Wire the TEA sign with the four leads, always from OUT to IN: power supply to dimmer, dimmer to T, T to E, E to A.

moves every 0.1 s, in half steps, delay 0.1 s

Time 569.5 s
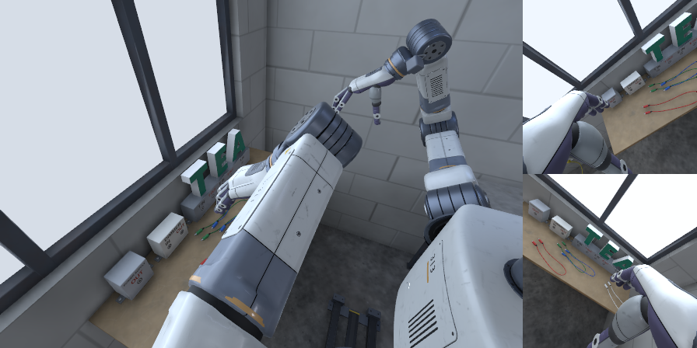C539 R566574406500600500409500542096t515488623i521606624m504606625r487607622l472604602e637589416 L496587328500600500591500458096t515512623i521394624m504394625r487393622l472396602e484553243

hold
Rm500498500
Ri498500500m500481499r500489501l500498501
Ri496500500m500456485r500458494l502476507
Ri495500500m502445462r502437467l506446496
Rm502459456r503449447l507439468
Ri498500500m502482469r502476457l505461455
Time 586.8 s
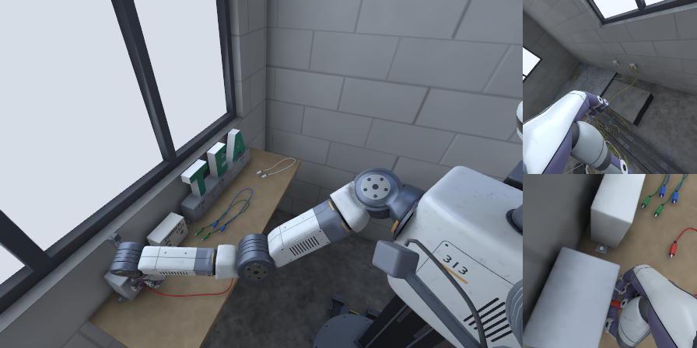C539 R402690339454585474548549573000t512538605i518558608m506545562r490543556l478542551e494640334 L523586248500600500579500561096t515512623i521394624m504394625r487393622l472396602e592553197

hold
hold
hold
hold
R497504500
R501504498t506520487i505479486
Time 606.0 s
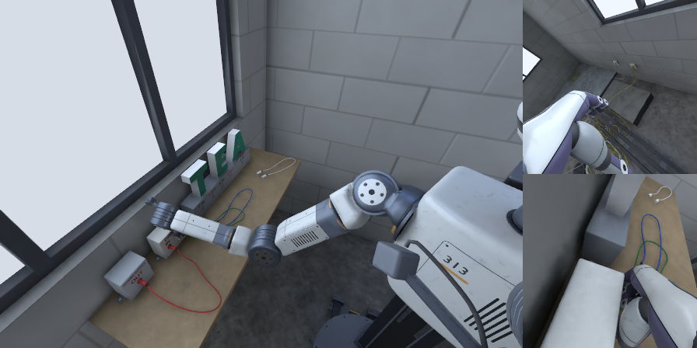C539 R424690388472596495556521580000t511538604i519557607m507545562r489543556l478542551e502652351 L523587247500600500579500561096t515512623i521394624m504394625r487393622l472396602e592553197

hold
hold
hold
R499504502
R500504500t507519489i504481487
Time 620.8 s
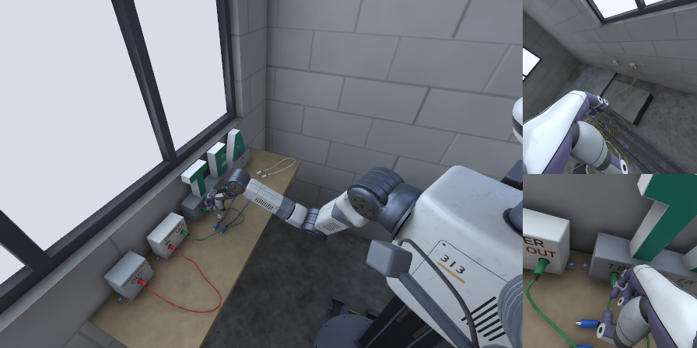C539 R450687411487595473422507562010t518529607i517565608m506543574r490541566l478539559e548669385 L522587248500600500579500561096t515512623i521394624m504394625r487393622l472396602e592553197

R508512488500440506500
R506512490499440504500
R501512493499440504500
R490514499499446504500
R482514505499454504500
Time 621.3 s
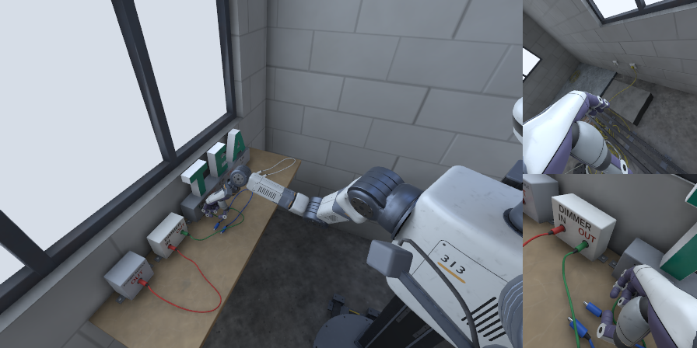C539 R452690409499595469401503513010t518529607i517565608m506543574r490541566l478539559e551664395 L522587248500600500579500561096t515512623i521394624m504394625r487393622l472396602e592553197

R485508505499472502500
hold
R493502499r500501502
Rm500500501
R494502498t500499500i500501500
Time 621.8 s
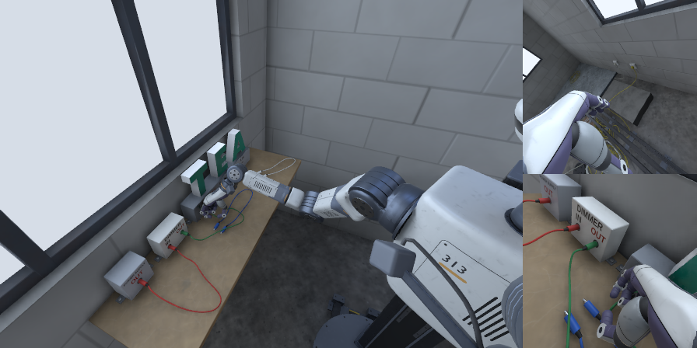C539 R450691410503595469400502497010t518529607i517565608m506543574r490539564l478539559e547660399 L522587248500600500579500561096t515512623i521394624m504394625r487393622l472396602e591553197

R504502495
R515502489498498499500r499501503
R517506480494494498500r499502503
R514512475490492499500r499501503
R506522478486490498500
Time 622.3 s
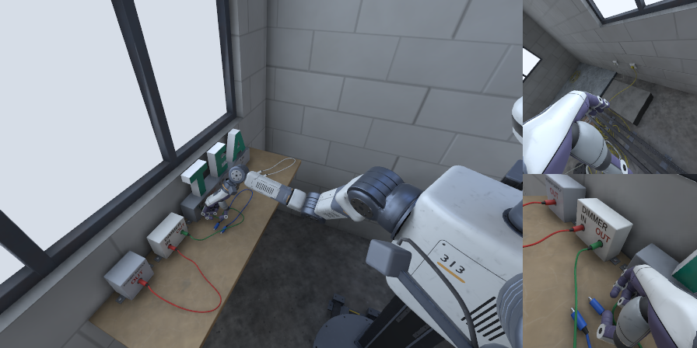C539 R453691407503594467400501495012t518528606i517566608m506543575r490540566l478539559e549661398 L522587248500600500579500561096t515512623i521394624m504394625r487393622l472396602e591553197

R496532483487488497500r500501502
R491534489490490496500
R489538491
R491542495495496493500
R491542495t500505500i500495500r500502502
